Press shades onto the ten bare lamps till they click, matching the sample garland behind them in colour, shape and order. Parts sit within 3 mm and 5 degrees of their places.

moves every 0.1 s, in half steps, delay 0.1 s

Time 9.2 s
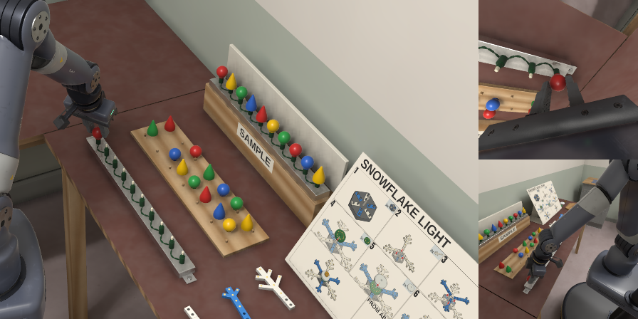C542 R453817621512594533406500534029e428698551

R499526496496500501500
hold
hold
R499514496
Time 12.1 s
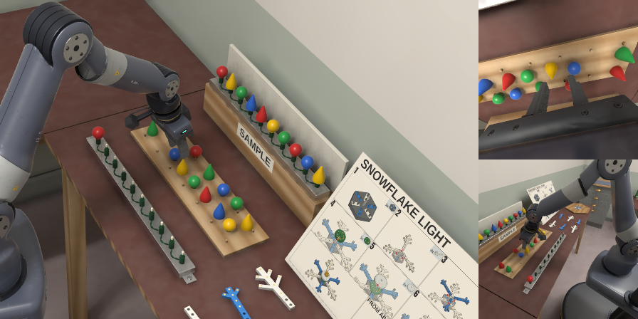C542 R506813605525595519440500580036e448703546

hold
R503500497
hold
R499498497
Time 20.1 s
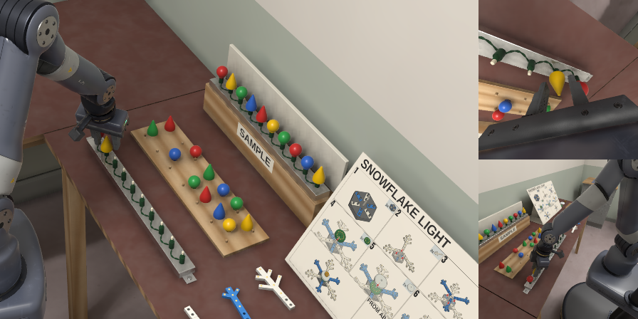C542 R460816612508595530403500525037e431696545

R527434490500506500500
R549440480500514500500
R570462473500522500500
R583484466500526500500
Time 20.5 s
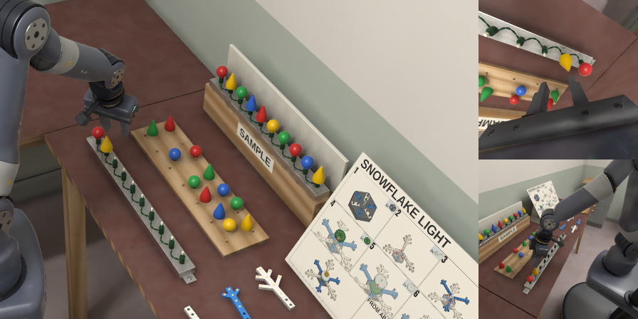C542 R470804609511595529406500534037e431693537

R590496464500530500500
R587504466500532500500
R587508466501534498500
R588512464499534497500
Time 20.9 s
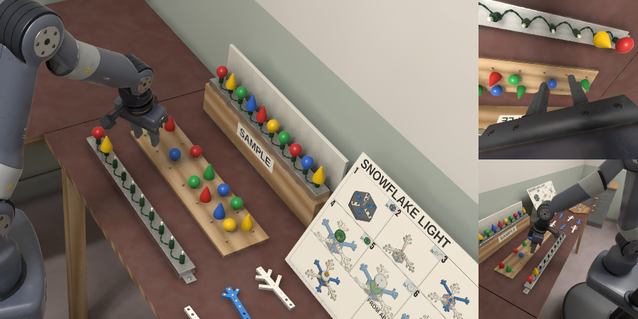C542 R489804602517595526417500555037e438695537

R588514464498534499500
R583516466500530500500
R576518468501526498500
R561518474501518498500
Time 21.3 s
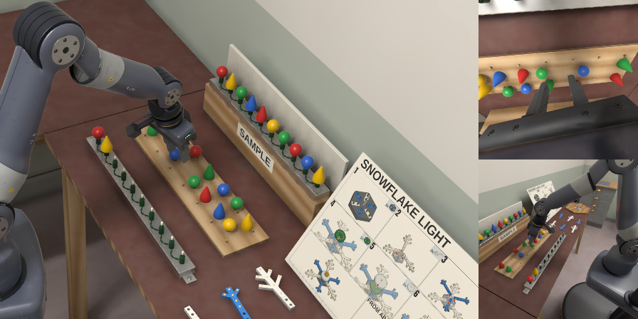C542 R507808595522595521431500573037e447698538

R544516481500512500500
R525512487500508500500
R508506494
hold
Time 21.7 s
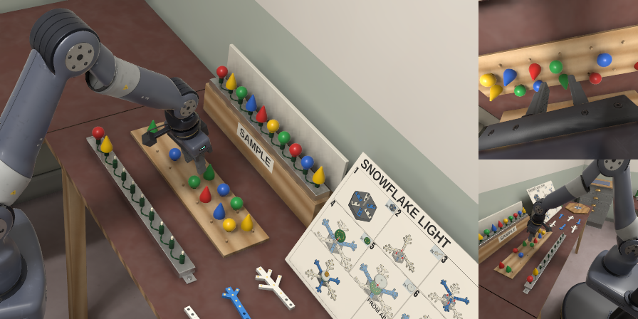C542 R514811592524595520436500577037e451701539

hold
R499518497
R501536498
R501544498
R498542499
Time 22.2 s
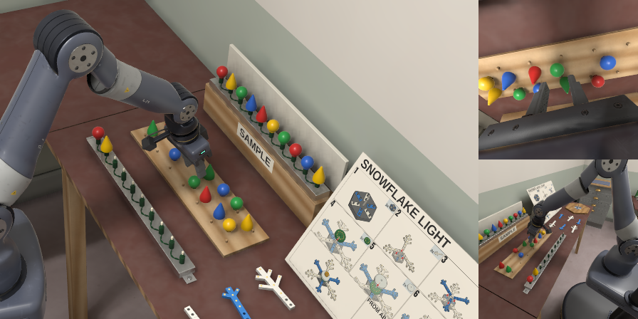C542 R514816592524595520436500577037e454703542

R498532499
R499520497
R499510497
hold
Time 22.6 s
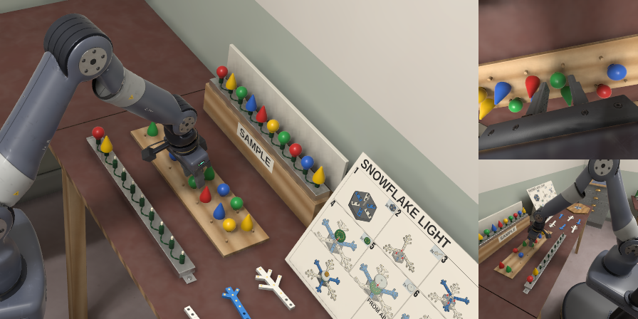C542 R514823592524595520436500577037e456706544

hold
R499498497499500497463
hold
R500498500500500500500
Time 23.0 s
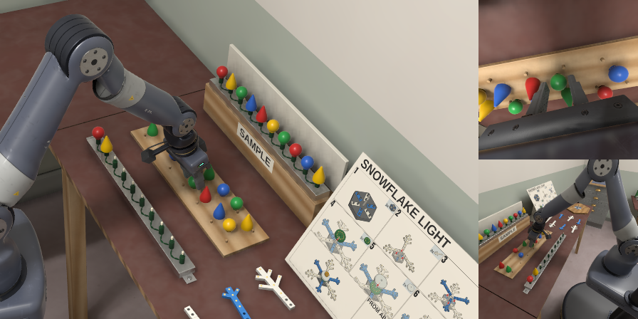C542 R514823592525595519436501577029e456706544

hold
R499496497
R485480499500498500500
R470464503500496500500
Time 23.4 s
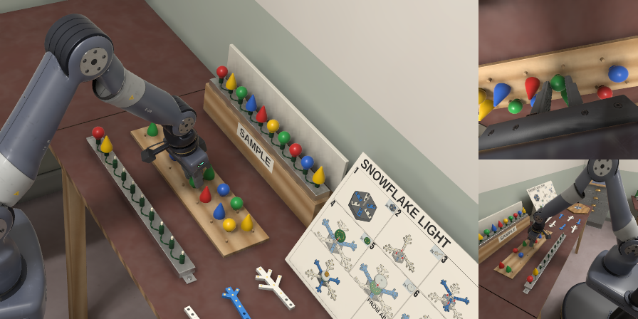C542 R514822592524595519436501577026e455705543

R442462508500490500500
R417466515500484500500
R406470517500480500500
R403474518500476500500
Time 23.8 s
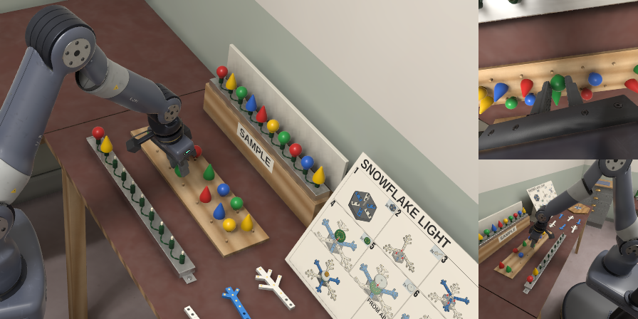C542 R502816594523595521431501572026e447700541

R401478518499474502500
R402480516499476502500
R409482514499478502500
R418486513502482501500
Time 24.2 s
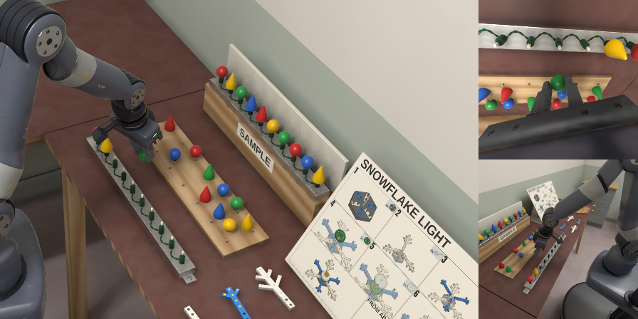C542 R481811598519595524419502558026e435694538

R436494510502488501500
R458500507499492502500
R478502503
hold
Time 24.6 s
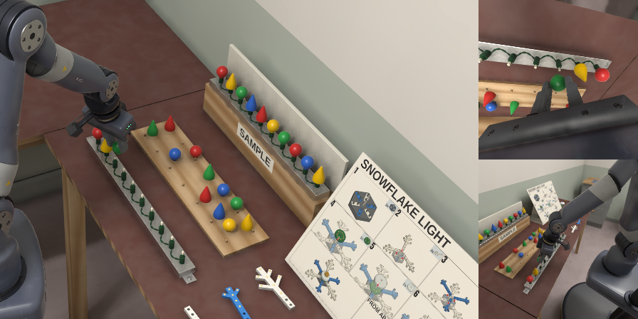C542 R466809601516595526413501550026e429692536

hold
hold
hold
R499508497
R499516496503500499500
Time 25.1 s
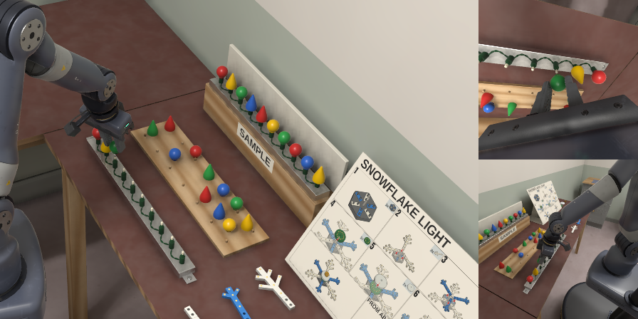C542 R466810601516595526413501550026e429692536

R501522496
R501522498
R501522498
R499524497
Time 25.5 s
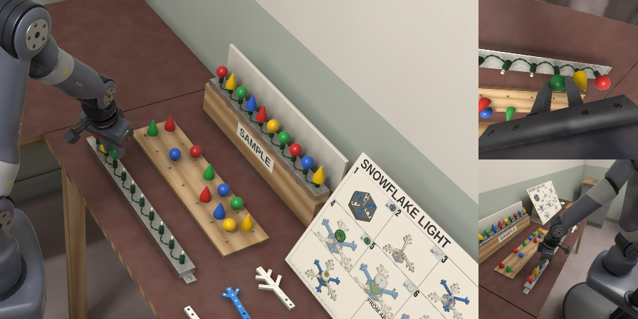C542 R466815601516595527413501550026e431694539

R499524497
R499520497
R499526497
R499530497
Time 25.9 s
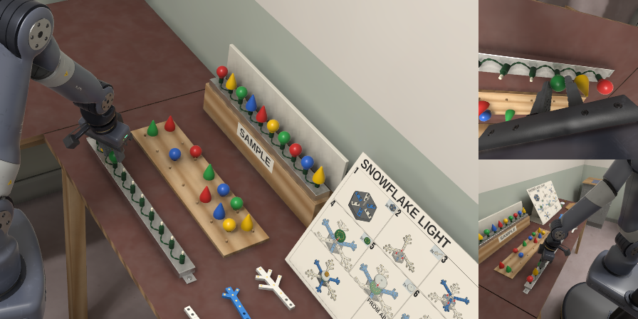C542 R466817601517594528413501550026e432694541

R501530498497500503500
hold
hold
R501516498
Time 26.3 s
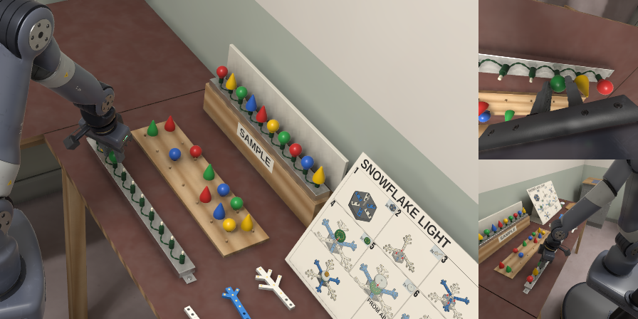C542 R466817601517594529413501549026e432694541

R501506498
R501498498
R501494498
hold
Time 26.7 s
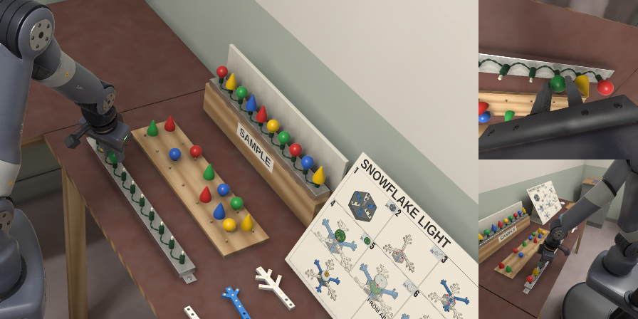C542 R466817601516595527413501549026e432694540

hold
R500494500500500500510
hold
hold
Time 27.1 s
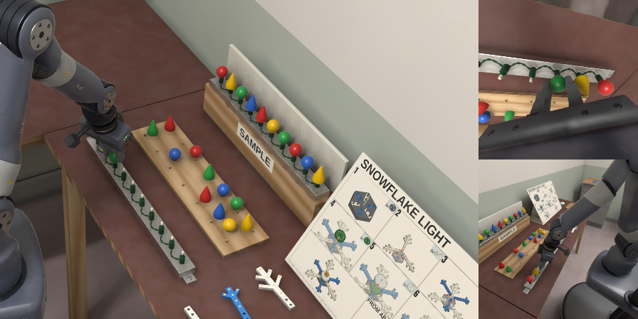C542 R466816601516595527413501549036e431694540

hold
R504488495
R511466491500502500500
R533454482500506500500
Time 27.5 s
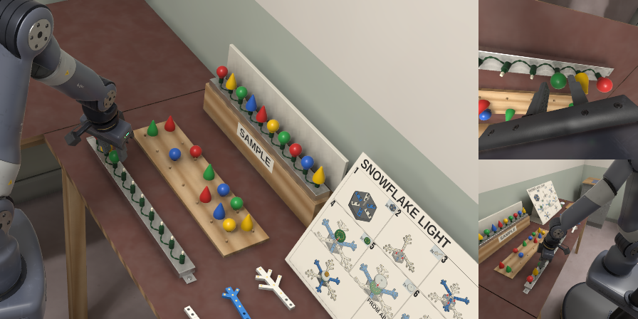C542 R467813600516595527413501550036e431693538

R563460468500514500500
R585474459500520500500
R593488455500522500500
R595496454500524500500
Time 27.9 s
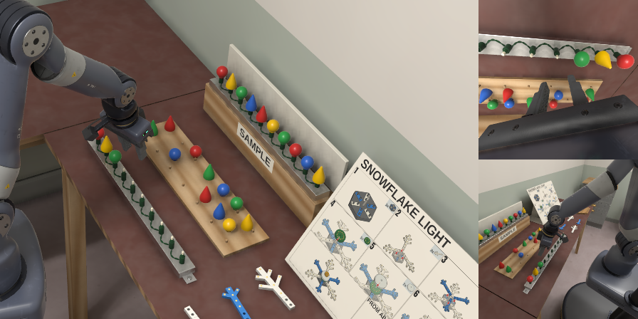C542 R481807594519595525419500559036e432692533

R594502453500528500500
R593506455500528500500
R593508455500528500500
R594510453499528497500
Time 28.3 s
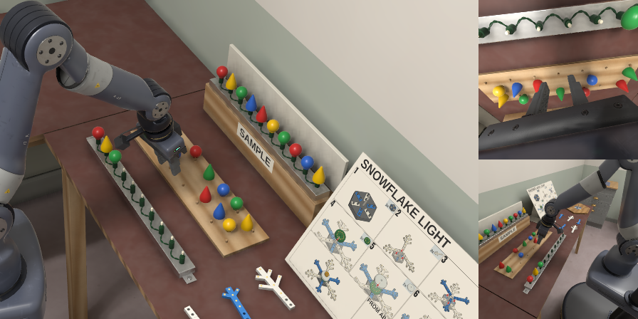C542 R504808583523595520434499576036e443695532

R591512454499526497500
R588516456500522500500
R581518459500520500500
R568516466501516498500
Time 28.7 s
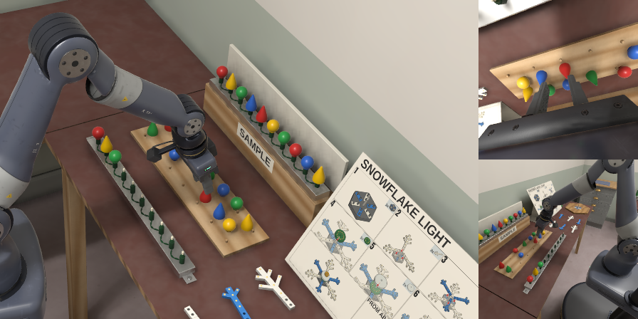C542 R523811574526595516449500586036e454700532

R549514474501510498500
R528512484500506500500
R511506493
hold
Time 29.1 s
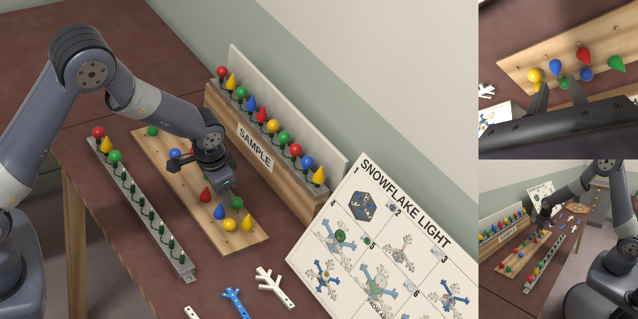C542 R531814570527595515453500588036e459703532

hold
hold
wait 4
R498518499499500497500
R496536499
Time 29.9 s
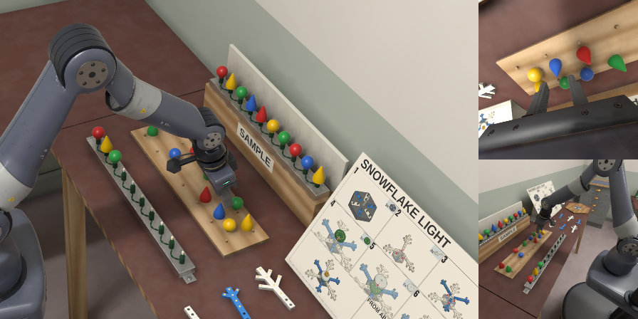C542 R531814570527595514453500588036e459703532

R496544499
R498540499
R498532499
R498520499
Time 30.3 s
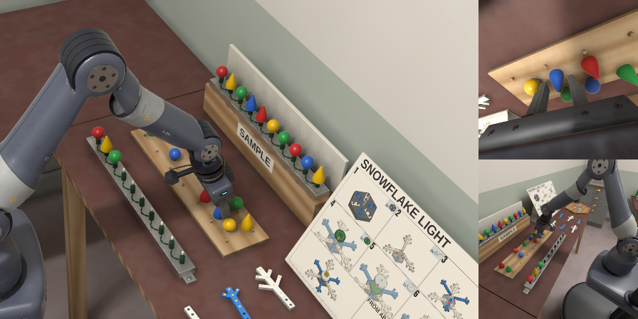C542 R531824571528595514453501588036e463706534

R499510497
hold
hold
hold
R498498499500500500464
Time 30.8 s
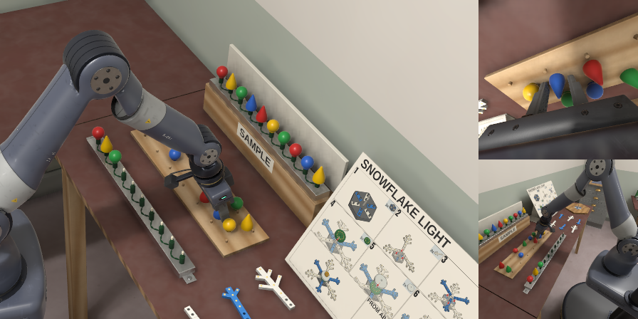C542 R531826570528595514453501588036e465708535

hold
hold
R501498498
hold
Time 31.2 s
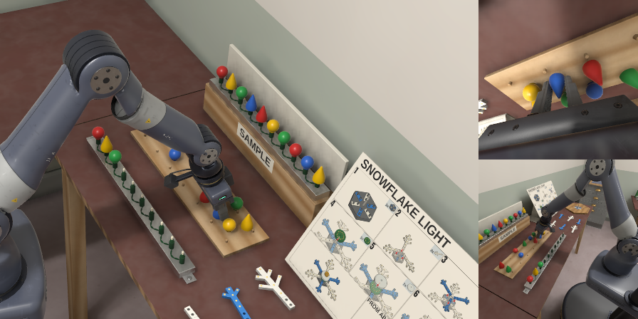C542 R531826571528595514453501588025e465708535

hold
R496486501
R489462503500498500500
R467446510500496500500
R438446522500492500500
